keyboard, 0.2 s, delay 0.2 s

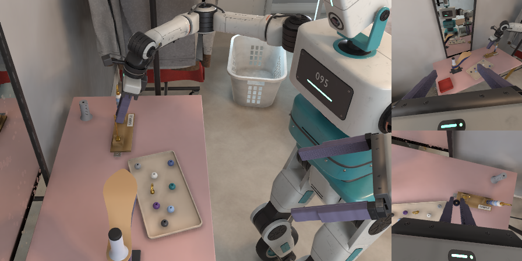R -227 833 1011, -33 94 -4, -11 0 99, 20. L 194 547 488, -84 48 25, 26 -5 96, 128. Base. Camera 1774, 1 66 75, 100 -1 0

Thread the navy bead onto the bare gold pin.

R> a12 f11 w11 e2 x20
